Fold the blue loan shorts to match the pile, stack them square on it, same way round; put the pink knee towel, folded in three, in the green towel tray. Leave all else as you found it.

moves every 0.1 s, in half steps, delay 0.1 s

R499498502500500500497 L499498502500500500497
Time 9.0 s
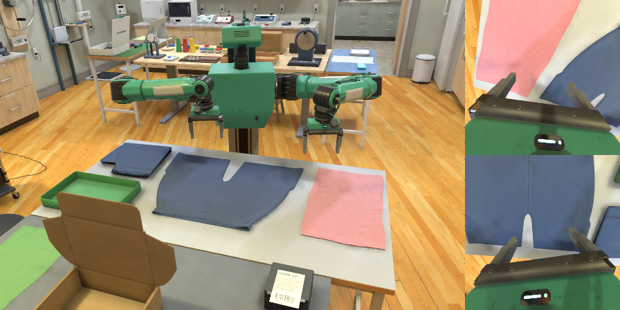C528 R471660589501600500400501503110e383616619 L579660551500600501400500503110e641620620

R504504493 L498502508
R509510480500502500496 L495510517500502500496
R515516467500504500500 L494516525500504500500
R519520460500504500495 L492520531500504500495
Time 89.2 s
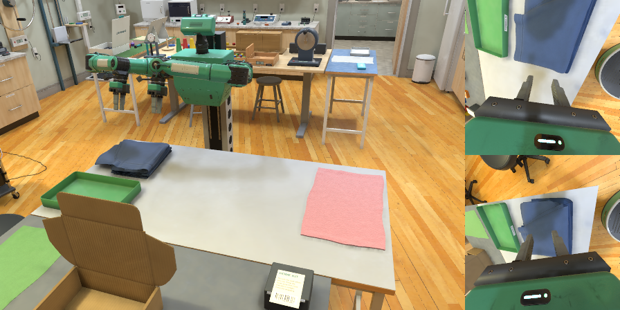C528 R357656667489593464525537589040e306619759 L406656653490593464525537589040e504616665

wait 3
B500501500
B500505500
L504498499 B501510500
B502515500
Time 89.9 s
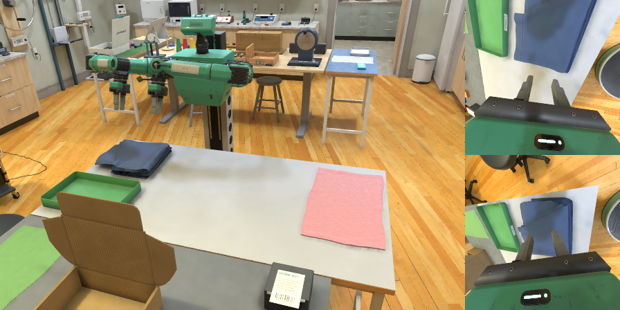C528 R358656667490593464525537589040e306619758 L407656653490593464525537589040e505616665

B502520500
L502500501 B502526500
B503531500
B504535500
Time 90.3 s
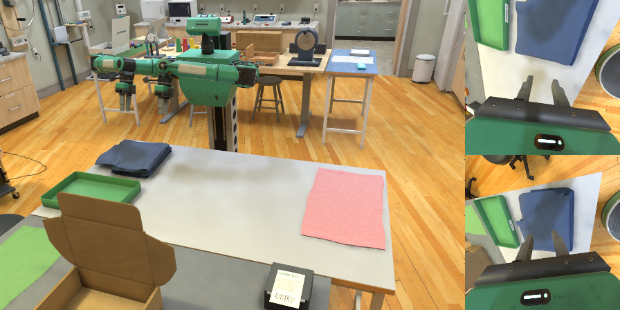C528 R367656663490593464525537589040e314619755 L416656648490593464525537589040e513616662

B504539500
B504544500
B504548501
B505551501
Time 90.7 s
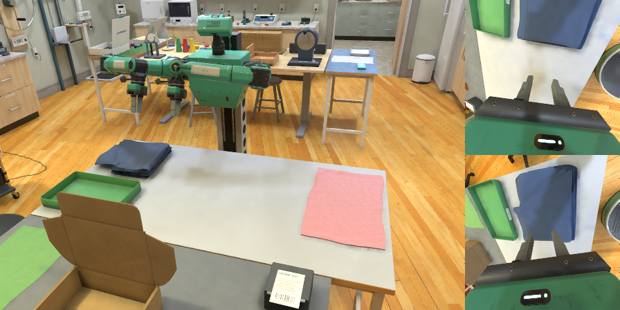C528 R383656655490593464525537589040e330619748 L433656641490593464525537589040e529617655

B506555500
B506559500
B506562500
B506564501
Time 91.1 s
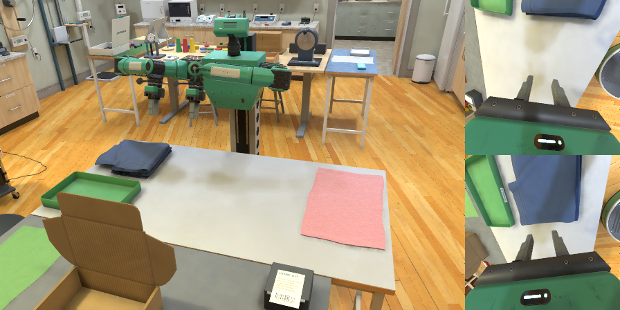C528 R407656645490593464525537589040e352619738 L456656631490593464525537589040e551616645

B506567501
B507569500
B507570500
B507572501
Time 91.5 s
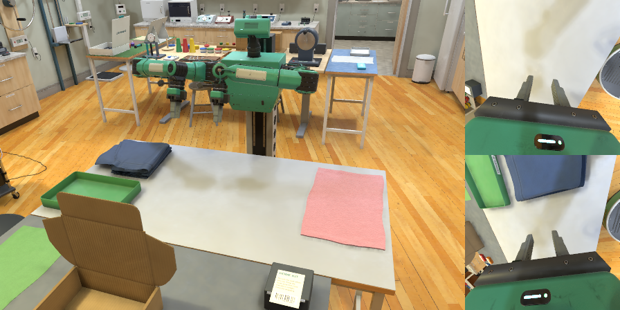C528 R434655633489593464525537589040e379619726 L483656619490593464525537589040e578616633

B507573501
B507573500
B507573500
B507573500
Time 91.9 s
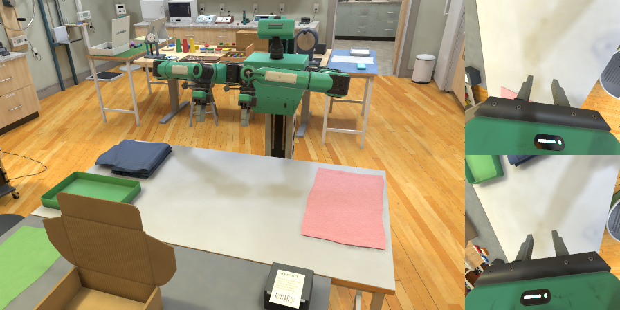C528 R464656620490593464525537589040e409619713 L513656606490593464525537589040e608616621

B507573500
B507572501
B507570501
B507568500
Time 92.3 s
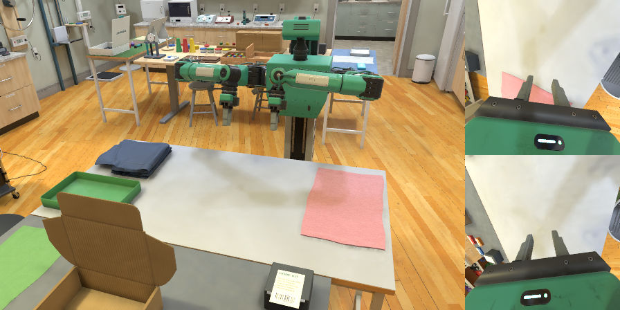C528 R494655607490593464525537589040e438619700 L543656593490593464525537589040e638616608

L501498503 B506567500
B506565501
B506562501
B506558500
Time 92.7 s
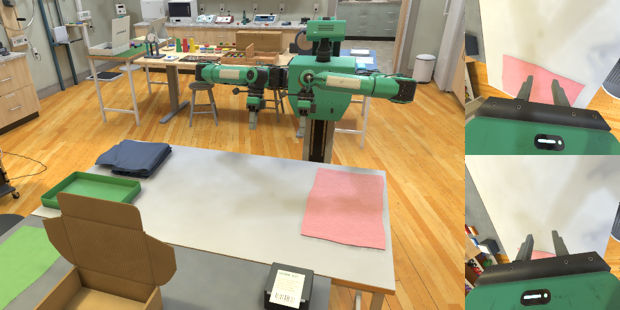C528 R521655596490593464525537589040e466619688 L570656582490593464524537589040e665616596

B505555500
B505551500
B505548500
B504544500
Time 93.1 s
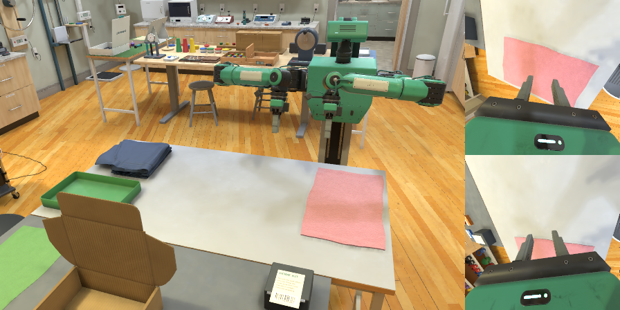C528 R543655586490593464525537589040e488619679 L592656572490593464524537589040e688616586

B504539500
B504535501
B503530501
B502525500
